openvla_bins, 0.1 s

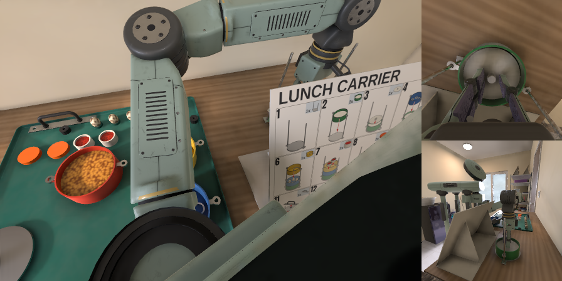R 258 -112 540, -1 58 82, 84 -44 32, 30. Base. Head -33 55. Camera 436, 0 -57 -82

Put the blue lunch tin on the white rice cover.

126 119 121 128 129 129 64 128 128 128 128 128
